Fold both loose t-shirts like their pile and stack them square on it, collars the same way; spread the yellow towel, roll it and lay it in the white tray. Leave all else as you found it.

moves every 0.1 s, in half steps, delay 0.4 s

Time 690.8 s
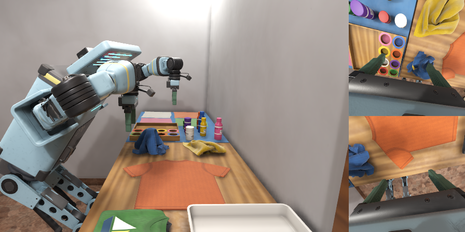C513 R460568479499600500503500400110e437526407 L503559581500600500502500400110e447519633

hold
B500499500
B500496500
B500492500
B500487500
B500483500
B500480500
B500477500
B500473500
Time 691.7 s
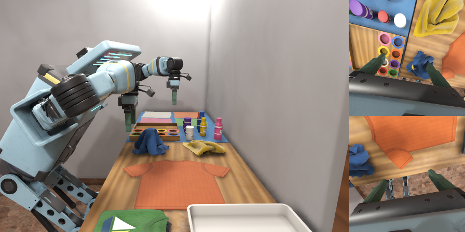C513 R460568478499600500503500400110e437526405 L503559580500600500502500400110e447519631

B500470500
B500468500
B500466500
B500464500
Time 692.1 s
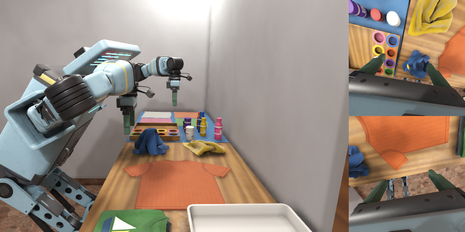C513 R460568470499600500503500400110e437526397 L503559571500600500502500400110e447519623

B500463500
B500462500
B500462500
B500462500
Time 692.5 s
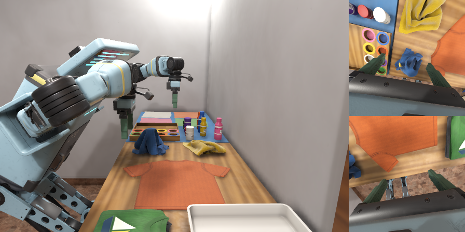C513 R460568456499600500503500400110e438526383 L504559557500600500502500400110e448519609

B500462500
B500464500
B500465500
B500467500
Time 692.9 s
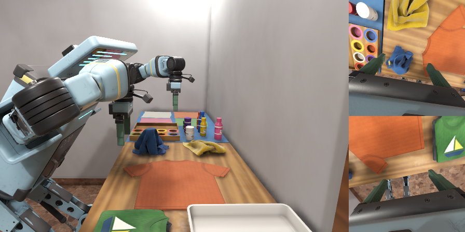C513 R461568439499600500503500400110e438526366 L504559541500600500502500400110e448519593

B500469500
B500472499
B500475500
B500478500
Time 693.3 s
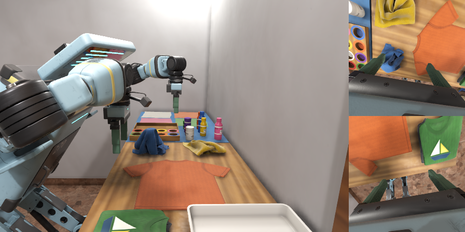C513 R461568423499600500503501400110e438526350 L504559525500600500502500400110e449519577

B500481500
B500485500
B500489500
B500494500
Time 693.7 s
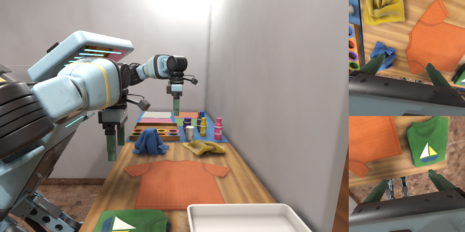C513 R461568411499600501503501400110e439526338 L505559512500600500502500400110e449519564

hold
hold
hold
hold
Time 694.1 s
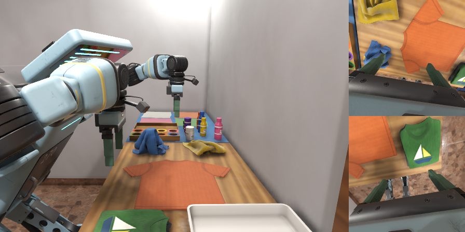C513 R462568404499600501503501400110e439526331 L505559505500600500502500400110e449519557

hold
R506510511501500496494 L472516486500496498494
R514520524499500492487 L443530473500492498487
R516524527499500492500 L432536469500490498500
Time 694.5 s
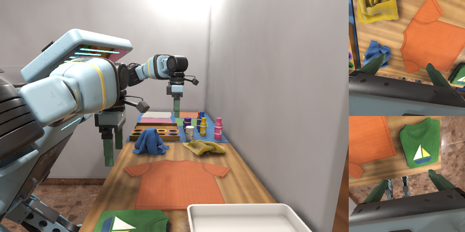C513 R462568404499600500503500400110e439526331 L505559505500600500502500400110e449519557

R516524527502500490494 L436536470500488498494
R514526524502500490500 L440536471500488498500e487498516
R515526522500500490493 L439536473500490498493e490496511
R515526522500500490500 L443536475500490498500e495500507
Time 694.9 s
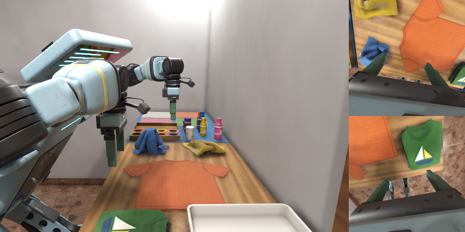C513 R463570406502600500503500400097e441526332 L499562502501600500505500400097e448520559

R513528522502500490494 L447538476500490500494e497500504
R513530520502500490500 L449538474500490500500
R511530518500500490494 L451536474500490498494
R511528518500500490500 L455536479500490498500
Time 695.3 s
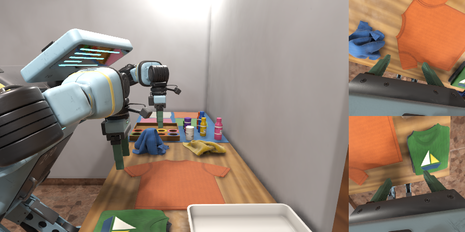C513 R466576411509600500503500400084e445527336 L485570496503600501513501401084e445520563

R511528518501500492493 L458538481500490498493
R510530516501500492500e511504510 L462540482498490498500
R510532514500500490494 L464538482500490498494
R508530513500500490500 L466538485500490498500
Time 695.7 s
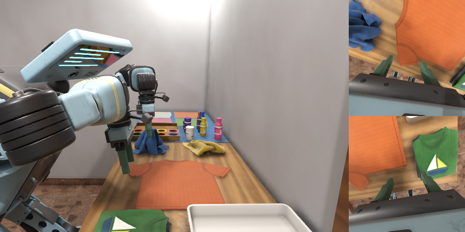C513 R469582416517599501503500400072e448529339 L474578490504600502521501402072e446520563

R508532511502502490493 L470538485500490498493
R507534509500500490500 L476538488500490498500
R507532509500500490494 L477538488500490498494e513504484
R505532509502500490500 L481540491500490498500e513504484
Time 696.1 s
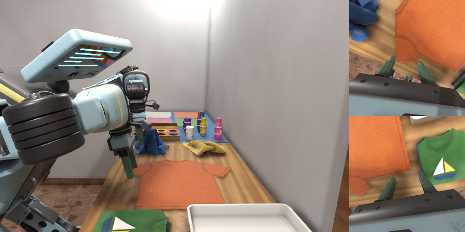C513 R471589419523597501503500400059e451530342 L466587487506600502529501404059e447521561

R505534507501500492500 L485540494500492498500
R503536505 L487540494
R503536505 L489538494500498500500
R503536505500500498500 L490540497
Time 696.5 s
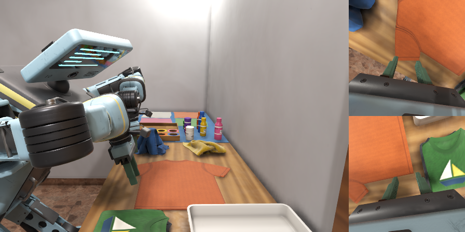C513 R473596422530595501503500400046e454533344 L460595484507600503536501407046e450522557

R504536503 L492540497
R502538502 L494540497
R502538502e507514507 L496538497e511518492
R500524500e507508507 L496524499e507508497
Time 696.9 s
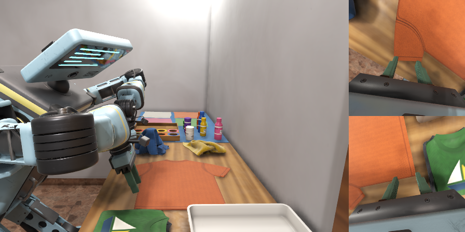C513 R473604423534594501503500400046e457537346 L457604482508600504540501408046e454525554

R500506500 Le501498496
hold
hold
hold
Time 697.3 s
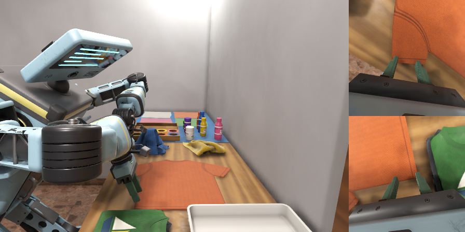C513 R474612423534594501503500400046e458542348 L455613482508600504540501408046e456530552

L502500500
R500504500 L502504500500498500500
R500508500 L502508500498496502500
R500512502 L502512500497494504500
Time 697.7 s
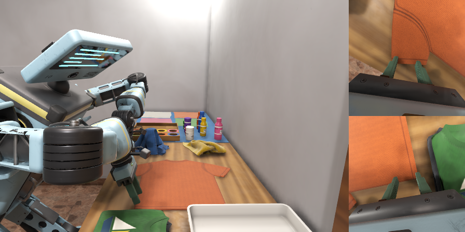C513 R474613423534594501503501400046e458543348 L455614482508600504540500408046e456530552

R502514502 L502512500499494504500
R500514502 L502514500500494502500
R500514502 L502514500498494502500
R500510502 L502510500498494502500
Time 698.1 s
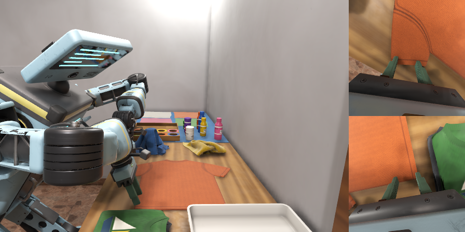C513 R474614423534594501503500400046e459543348 L455615482507600503542500409046e457531552

hold
R500502500
hold
hold
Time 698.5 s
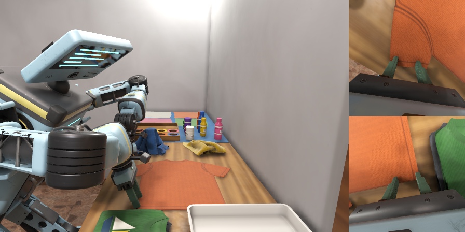C513 R474617424534594501503500400046e459545348 L456617482505600502546500411046e457533552

hold
R502502500
R502502500500500500493 L500504500500500500493
R500502500
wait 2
R500502500500500500494 L502506500500500500494
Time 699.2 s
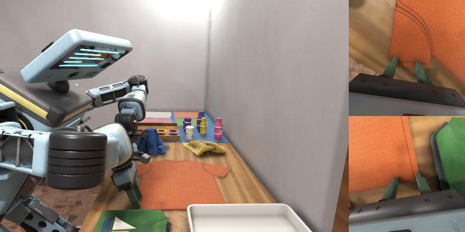C513 R474617424534594501503500400046e459546349 L456617482505600502546500411046e457533553

hold
hold
hold
R500500500500500502495 L500504500500500500494
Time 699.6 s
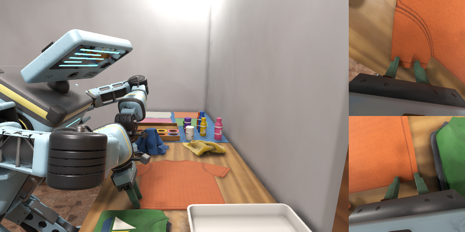C513 R474618424534594501503500400033e460546349 L456617482505600502546500411034e457533553

hold
R502502500
hold
hold
R500500498500500500494 L500506502502500500494
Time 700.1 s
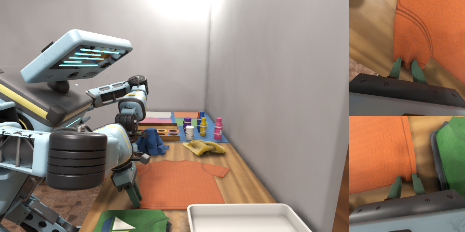C513 R474618424534594501503500400028e460546349 L456617482504600502547500411028e457534553

hold
hold
hold
R502502502500500500494 L500504500500502500494
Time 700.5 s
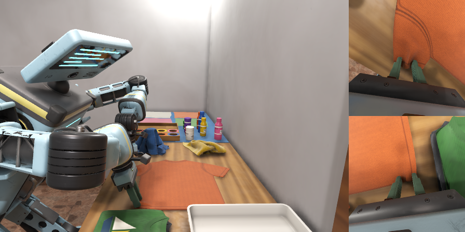C513 R474618424534594501503500400022e460546349 L456617482504600502547500411022e457534553

hold
hold
hold
R500500500500500500494 L500506502500500500494
hold
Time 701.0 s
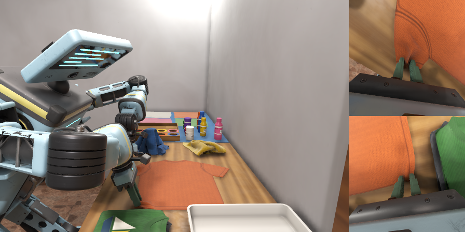C513 R474618424534594501503500400016e459546349 L456617482504600502546500411016e457533553

hold
R502502500500500500497 L500504502502500500497
hold
hold
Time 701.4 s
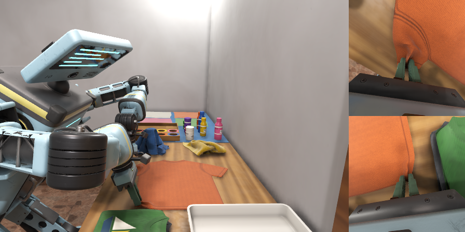C513 R474617424534594501503500400010e460546349 L456617482504600502546500411010e457534553

R500500500500500500495 L498506502500500500495
hold
hold
hold
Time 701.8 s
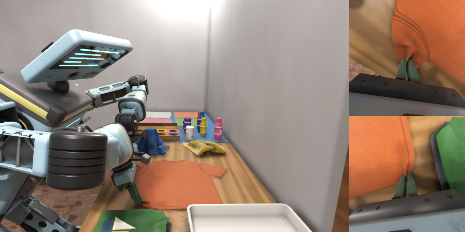C513 R474618424534594501503500400005e460546349 L456617482504600502546500411006e457534553

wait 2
R502494498499500508500 L506492501501506504500
R506488499500500516500 L514478502501510508500
R508484499501500518500 L520468501499512508500
R508482499499500518500 L522464501499512508500
R508482499499500518500e500482502 L524462502498512510500
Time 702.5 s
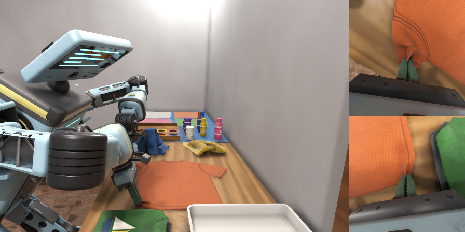C513 R474617424534594501503500400003e460546349 L456617482505600502546500411004e457534553

R510482502499500520500 L526462502500514510500
R510482500499500520500 L528462500500514510500
R510482500499500518500 L528464500499512508500
R512480500499500518500 L532464501499512508500
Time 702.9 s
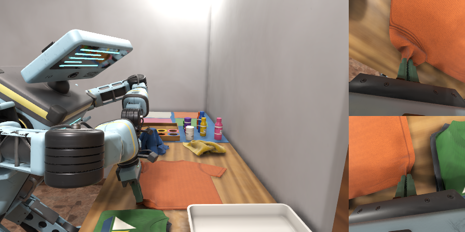C513 R475614424522598501503500400003e459544348 L460611482499600502539502408004e455532555

R512482500499500518500 L534464503501514508500
R512484498501500518500 L534468501500514510500e504490486
R512486498501500520500 L534472501498512510500
R514486500499500520500 L536476501499512508500
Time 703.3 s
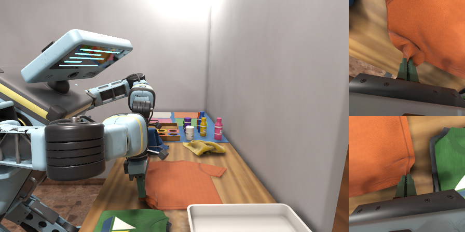C513 R478611424508600500503500400003e459541349 L466603482492600501530504405004e455530555

R514488500499500518500 L538480504501512508500
R514490498499500518500 L538482502501512508500
R514494498499500518500 L538488500499512508500
R514496498499500518500 L538494502498514510500
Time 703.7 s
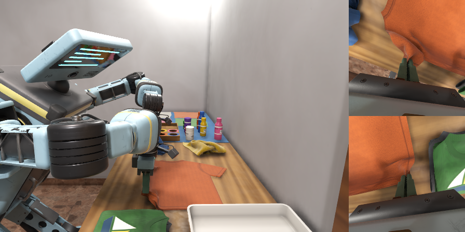C513 R480607424493600501503501400003e460541350 L473596482485599502520505402004e455529554

R514498500499500518500 L538500504500514510500
R516500500499500518500 L538504502501512508500
R516502498499500518500 L538508502499512508500
R514504498499500518500 L538514502499512508500
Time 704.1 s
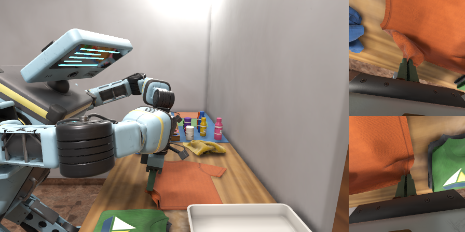C513 R484605423480598500502500400003e462542354 L481592483479598503511505401004e457530550

R512506500499500518500 L536518501501512508500e513514468
R512508500499500518500 L534522501501514508500e514514464
R512510498499500518500 L532524503499514508500
R512510498499500520500 L532528503499512508500
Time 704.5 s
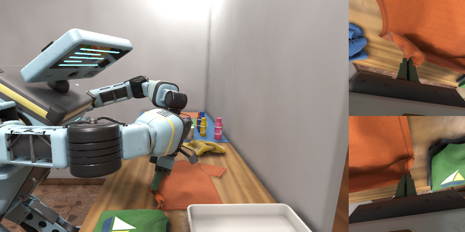C513 R487604423466594500502500400003e464545359 L490592483472596504501505400004e461534544

R512510500499500518500 L530528503501512508500
R510512500499498518500 L528530500500512510500
R510512500499498518500 L526530500501512508500
R510514500499500520500 L524530502499514508500
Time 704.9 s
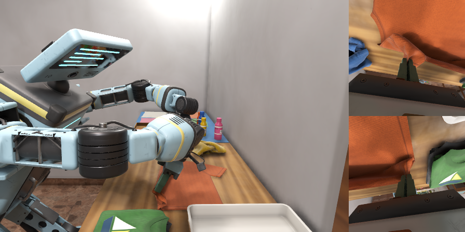C513 R490606423453588499502500400003e467548364 L497597483466594507491504401004e464538537

R508512499499500518500e508516538 L522528503499514508500
R506512499499500518500e508510540 L520526501501512508500
R506510499500500516500e506504539 L518524501501512508500
R504506499500500510500 L510516502
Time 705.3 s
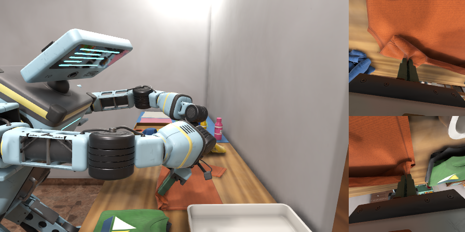C513 R492609423441581499503500400003e469553371 L504603483460591510482503402004e467544528

L504506501
hold
hold
hold
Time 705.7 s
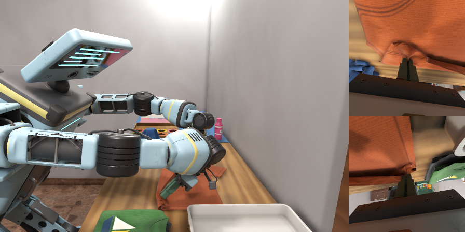C513 R494611423430572499502500400003e470555380 L508609484455588513473500404004e468550518

hold
R500500500
hold
hold
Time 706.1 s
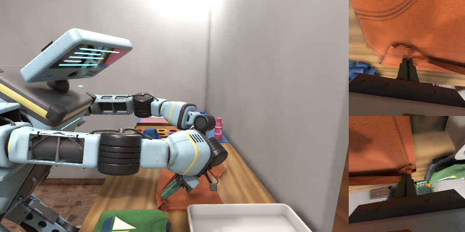C513 R494611423430571499502501400003e471555381 L508610484455588513472500404004e468551517

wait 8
R496496499499500492500 L492488501501496496500
R492490499498500484500 L484474502501490492500
R490484498499500480500 L478464501500486488500
R488486500501500480500 L474464498500486488500
R488484500501500480500 L470464497502486490500
R488486500501500482500 L468466499502486490500e489462547
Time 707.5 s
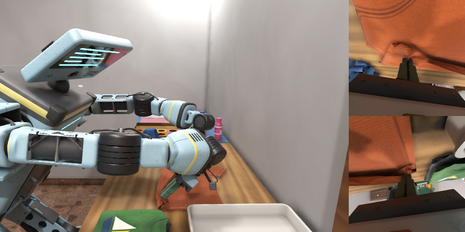C513 R494611423432574498502500400003e470555379 L507608484456589513474501403004e468550518

R488486500501500482500 L466464499500486490500e483460548
R486486500501500480500 L464466500500486490500
R484488500499500480500 L462470498502486490500
R484492500499500480500 L458476498502486490500
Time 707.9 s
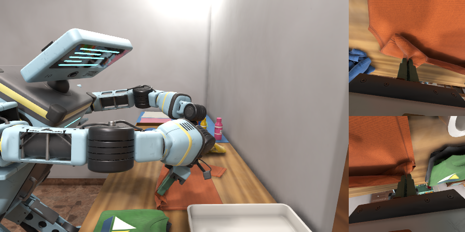C513 R491607423445583499502500400003e469549370 L501601483463592509485504401004e466543530

R484492500501500480500 L458478498500486490500
R482494499501500482500e486476474 L458484500499486492500e493490521
R482498501499500482500 L456490499501486492500e481476530
R482500501499500482500 L456498499502486490500
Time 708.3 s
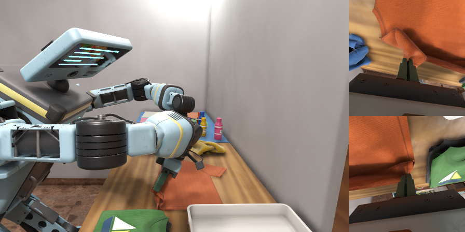C513 R488605423457590499503500400003e466543363 L493594483470595506496505400004e463536540

R482504499501500480500 L456502499500484488500
R484508500501500480500 L456510497500484490500
R484510500501500480500 L456518497502486490500
R484512500501500480500 L456524497502486490500
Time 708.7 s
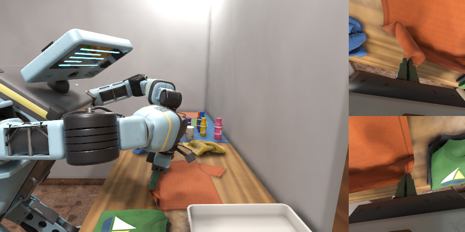C513 R484604423471596499503500400003e463539358 L484591483477597504506506400004e459531547

R484514500501500480500 L458528498500486490500
R484516502499500482500 L460532500500486490500e492498513
R484520502499500482500 L462536500502486490500e495496509
R486522500501500480500 L462540498502486490500e500502502
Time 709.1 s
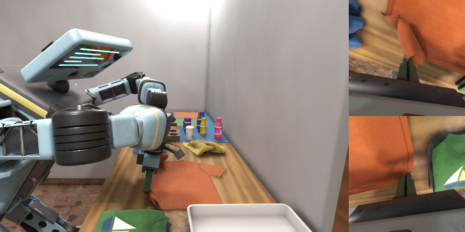C513 R480605423486599500503500400003e460537353 L474594482484599503518505402004e456529553

R486520498501500480500 L464542497502486490500e502504500
R488520500501500480500 L466544499502486490500e505506497
R490520500499500480500 L472540500500486490500e505508495
R490520500501500480500 L474540498500484490500e507508493
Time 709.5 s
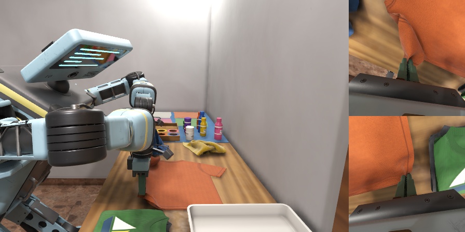C513 R477609424500600500503500400003e459536351 L465601482492600502528504404004e454528555

R490520500501500480500 L476540498502484490500
R492516499501502482500 L478534499502486490500
R496512499500500490500 L488522500
R498510500499500496510e503500505 L496512501500496498510
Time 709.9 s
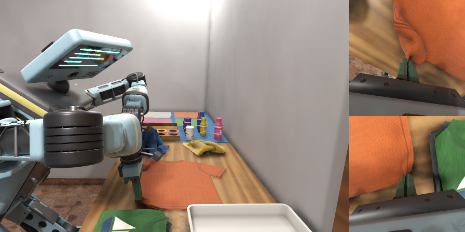C513 R474614424516599501503500400003e458537349 L458610482500600502538502408004e455530555

R500504500498500500508e503494507 L500506500500498500507
L500502500
hold
R500502500500500500511 L500502500500500500511
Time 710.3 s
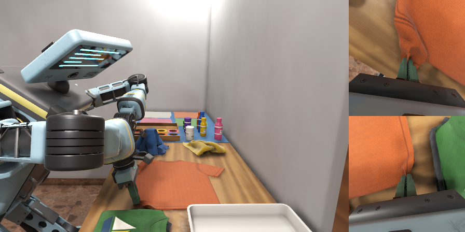C513 R473617424526597501503501400003e459538349 L455617482505600503546500411006e457532552

hold
hold
hold
R500500500500500500511 L502502502500500500511
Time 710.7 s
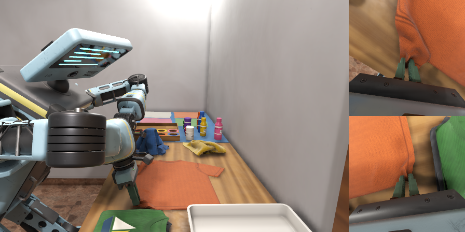C513 R472617424526597501503500400013e459538350 L455617482505600503546500411011e457532552

hold
R500500500500500500511 L500502500500500500511
hold
R502498500 L500500500500502502500
